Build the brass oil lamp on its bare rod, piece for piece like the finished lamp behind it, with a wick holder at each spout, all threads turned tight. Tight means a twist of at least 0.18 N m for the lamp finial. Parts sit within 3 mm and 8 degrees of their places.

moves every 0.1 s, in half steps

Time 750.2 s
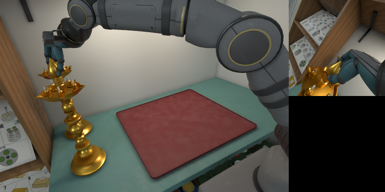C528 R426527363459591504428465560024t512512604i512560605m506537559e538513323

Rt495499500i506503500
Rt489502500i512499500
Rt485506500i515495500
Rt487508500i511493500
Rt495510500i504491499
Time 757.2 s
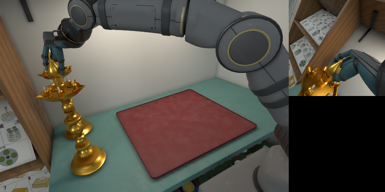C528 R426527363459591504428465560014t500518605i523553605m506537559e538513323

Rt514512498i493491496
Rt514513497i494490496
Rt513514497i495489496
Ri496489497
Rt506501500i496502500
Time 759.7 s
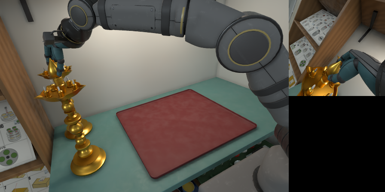C528 R426527363459591504428465560020t511514605i513556605m506537559e538513323

Rt502497499i499507500
Ri501506500
Rt495499500i506503500
Rt488503500i512499500
Rt484506500i515495500
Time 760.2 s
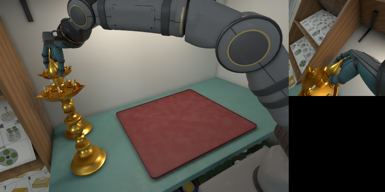C528 R426527363459591504428465560024t504512605i521561606m506537559e538513323

Rt487508500i511493500
Rt496509500i504491499
Rt505513500i496488498
Rt510515499i492486496
Rt512511500i493490497
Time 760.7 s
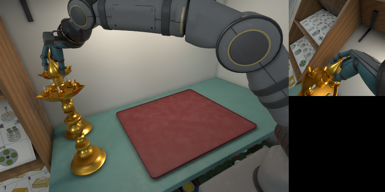C528 R426527363460591504428465560011t497521604i526551605m506537559e538513323

Rt512510500
Rt513510499i494491497
Rt513511499i494491497
Rt513511498i493491496
Rt513513497i493491496
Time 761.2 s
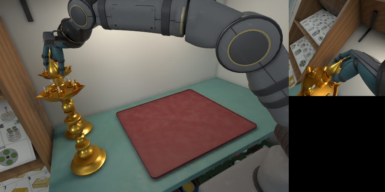C528 R426527363459591504428465560016t503516605i521554605m506537559e538513323

Rt513514497i493490496
Rt512515497i494490497
Rt511516497
Rt505501499i497503500
Rt503498499i499506500
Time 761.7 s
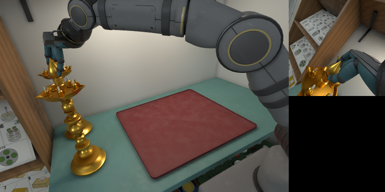C528 R426527363459591505428465560022t511513605i513557605m506537559e538513323

Rt502497499i499507500
Rt498499500i503504500
Rt491501500i509500500
Rt485505500i514496500
Rt485507500i514494500
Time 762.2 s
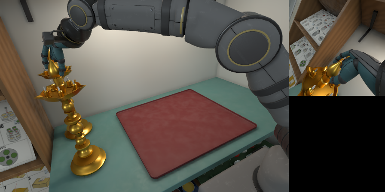C528 R426527363459591504428465560022t501514604i524560605m506537559e538513323

Rt492509501i508493500
Rt502511501i500490499
Rt509515499i493486497
Rt510515499i492486496
Rt512510499i494491497
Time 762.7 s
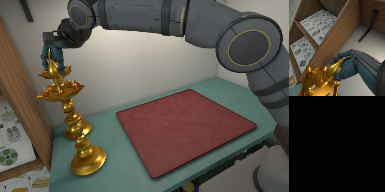C528 R426527363460591504428465560010t497522605i526551605m506537559e538513323

hold
Rt512508499i494492497
Rt513509498i493492496
Rt513510498i492492496
Rt514511497i493491496
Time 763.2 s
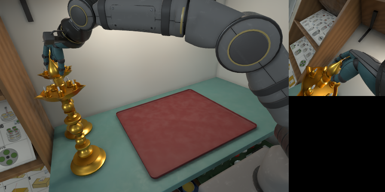C528 R426527363459591504428465560016t504517604i519555605m506537559e538513323

Ri494490497
Rt512514497i496489497
hold
Rt505511498i499493498
R501500502t503502500i499502500
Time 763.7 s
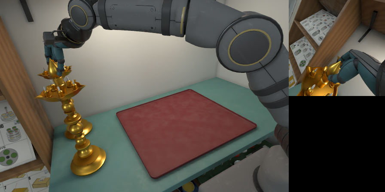C528 R426527363459591505428465560020t510514604i513556605m506537559e538513323

Rt503497500i499507500
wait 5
Rt500501500i501502500m500499502
Rt500502500m500499503
hold
Rt500499500i500503500
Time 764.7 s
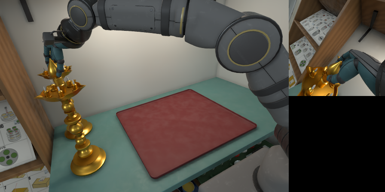C528 R426527363459591504428465560026t513512605i513565605m506536562e538513323

Rt500499500
R504498503492500502500
R505500504476500506500
R504500507462500510500
R505502509452500513500
R505502509449500515500
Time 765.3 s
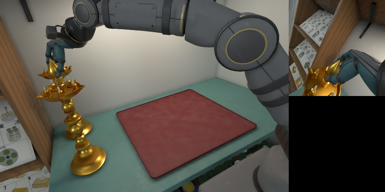C528 R426528363456589491429472565028t513511605i513567605m506536562e538513326

R505502509448500513500
R507502508448500513500
R505502509448500513500
R505504509447500516500
R505504509447500516500
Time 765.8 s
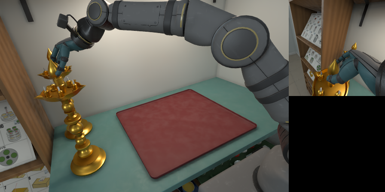C528 R427528363448577462431489572028t513511605i513567605m506536562e540514332

R506504506455500513500
hold
R504500503
hold
hold
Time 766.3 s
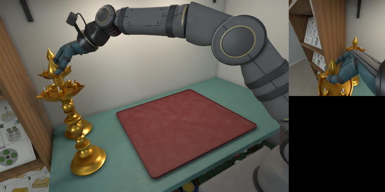C528 R427528364444564448432499573028t513511605i513567605m506536562e541514335

hold
Rt500506500i500495500
hold
Ri500495500
Rt500504500i500495500
Rt500499500i500495500
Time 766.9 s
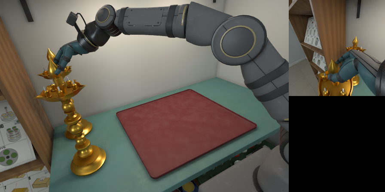C528 R427528364444564448432500573020t513516605i513561605m506536562e541515335

Ri500495500
Rt500507499i501494499
Rt502522494i503481494m500500498
Rt503535487i505469486m500500497
Rt504537485i506466483
R503498501500504500500t504537484i506465482m500500497
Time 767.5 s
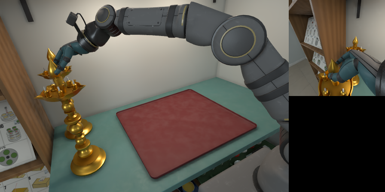C528 R427528363444564448432500573016t513518604i513558605m506536559e541515335

R503498501500512500500
R504500500500518500500m500500497
R504500500500524500500
R504500500500526500500
R504500500500526500500m500500498
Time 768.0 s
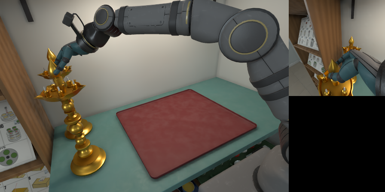C528 R427528363438564455441500581016t512519604i512558605m506537556e543512332

R504500500500526500500
R504500500500526500500
R504500500500526500500m500501498
R504500500500526500500
R504500500500526500500
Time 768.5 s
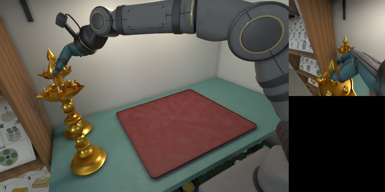C528 R427528363432564465454500589016t513519604i512558605m506537553e544509326

R504498498500528500500
R502498499500528500500
R502498499500528500500
R502500499500526500500
R504500498500526500500
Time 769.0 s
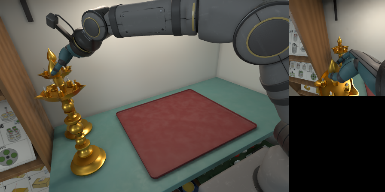C528 R427528363426564479472500596016t512519604i512558605m506538553e543509320

R503498501500524500500
R503498501500518500500
R503500501500514500500
R503500501500512500500
R503498501500510500500
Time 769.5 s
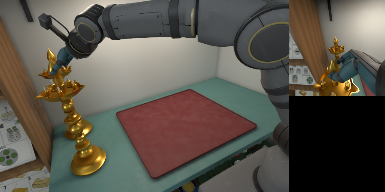C528 R427528363424564487483500599016t512519604i513558605m506538553e542509316

R503498501500510500500
R503498501500508500500
hold
hold
hold
hold
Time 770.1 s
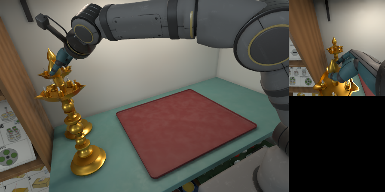C528 R427528363424564490487500599016t512519604i512558605m506538553e541509315

Rt504529490i505472489
Rt501510498i501490498
Rt500499500i500501500
Rt500499500
Rt500498500i500501500
Rt500498500i500501500
Rt500494500i500505500m500500501
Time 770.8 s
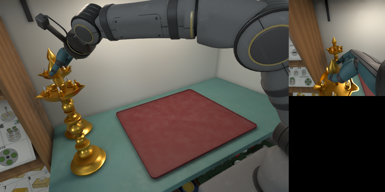C528 R427528363424564490487500599021t512515604i512561605m506538553e541509315

Ri501508500m500499505
Rt501497500i501505500m500500505
Rt501500500i501501500m500500505
Ri500499500m499500505
Rt500501500
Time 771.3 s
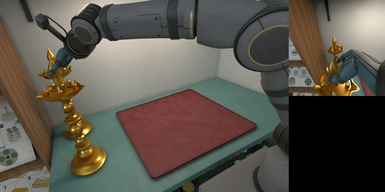C528 R427528363424564491487500599027t513512604i513566605m505537560e541509315

R502500504
Rm500500501
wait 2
Rt500503500i500497500
R501498502t500505500i500495500
Rt500505500i500495500
Rt500504500i500495500
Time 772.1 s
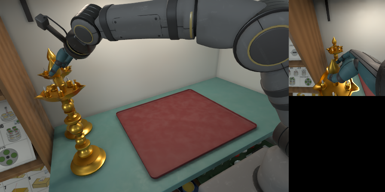C528 R427528363424564490487500599021t513516604i513562605m505537562e541509315

Rt500499500i500495500
Ri500495500
Rt501508499i501493499
Rt502523494i503479493m500500498
Rt504535487i505468485m500500497
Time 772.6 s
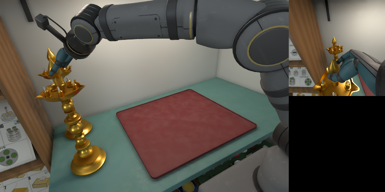C528 R427528363424564491487500599017t513518604i513558605m505537561e541510315

Rt504537484i505465482
Rt504537484i506464482m500500497
R504498503500506500500
R503498501500514500500m500500497
R503498501500520500500
R503498501500524500500
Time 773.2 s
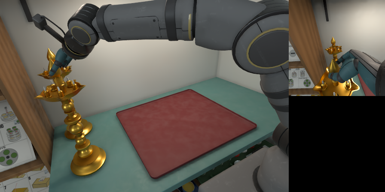C528 R427528363424564494492500600016t512519604i513558605m505537556e540510313

R503498501500524500500i506464481m500500498
R503498501500524500500
R503500501500524500500
R503498501501524502500m500501498
R503498501501524502500
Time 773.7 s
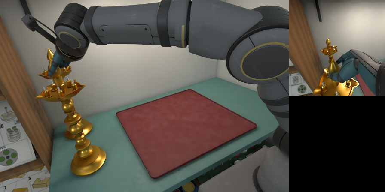C528 R427528363424564506508500600016t512519604i514558605m505537554e537513310

R503498501501524502500
R503498501500524500500
R503498501500524500500
R503498501502524499500
R503498501502524499500
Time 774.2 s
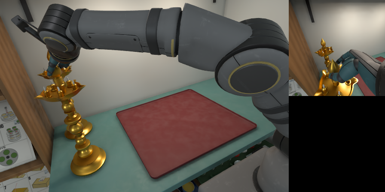C528 R427528363425564517523500597016t511519604i514558605m505538553e532516309

R503498501502524499500t506537484
R503498501500524500500
R503498501501518502500
hold
hold
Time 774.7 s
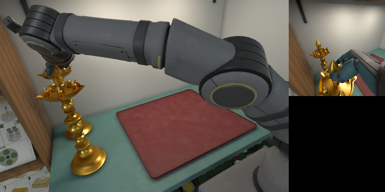C528 R427528363428564527535500594016t511519604i514558605m505538553e527521309

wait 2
Rt504520494i502480493
Rt501500500i500499500
Rt500499500i500501500
Rt500499500i500502500
Rt500499500i500502500
Rt500499500i500502500
Rt501494500i500506500m500499504
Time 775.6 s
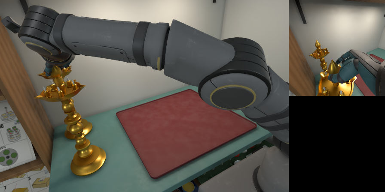C528 R427528363428564528536500593022t511515604i514561606m505538553e527522308

Rt502495500i500505500m500500505
Rt501497500i499503500m500500505
Rt501501500m500500505
Rm500499504
Rm500499503
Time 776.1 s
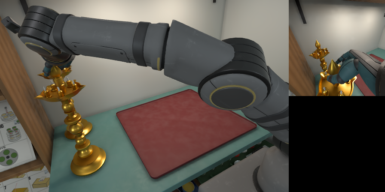C528 R427528363428564528536500593026t513512604i513566606m505537561e527522308

Rm500500502
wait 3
Rt500499500i500501500
hold
R502500504500492500500
R503500505499476498500
R504500507499462498500
R504500507499452498500
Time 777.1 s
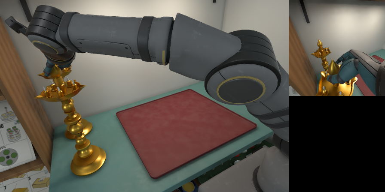C528 R427528363427564521528500596027t513512604i513567606m505537562e530518308

R504500507500450500500
R502500508500448500500
R502500508500448500500
R502498508498448501500
R502498508498448501500
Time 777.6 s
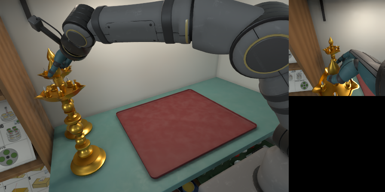C528 R427529363424565496494500600027t513512604i513567606m505537562e540510313

R502496508498448501500
R502496508500454500500
hold
hold
hold
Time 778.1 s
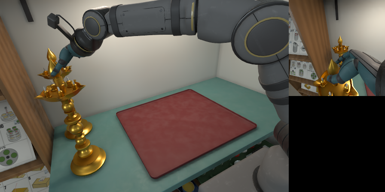C528 R427528364428565476468500595027t513512604i513567606m505537562e543509321

hold
hold
hold
Rt500505500i500495500
hold
Rt500505500i500494500
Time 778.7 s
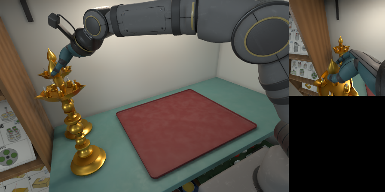C528 R427528363428565475468500595023t513515604i513563606m505537562e543509321

Rt500504500i500494500
Rt500499500i500493500
Ri500493500
Rt501508499i501491498
Rt502525494i503479492m500500498
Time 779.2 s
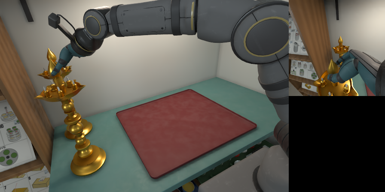C528 R427528364428565475468500595019t513515605i513557606m505537562e543509321

Rt504537486i506468484m500500497
Rt504539484i506466482
R503498501500504500500t504539483i507464481m500500497
R503498501500512500500
R502498499500518500500m500500497
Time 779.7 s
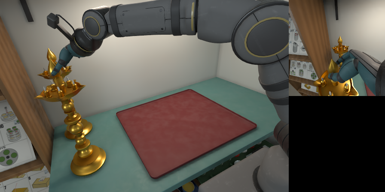C528 R427528363427565477470500595016t512518604i513557605m505537558e543509320

R502498499500524500500
R502498499500526500500
R502500499501526502500m500500498
R503498501501524502500
R503500501501520502500
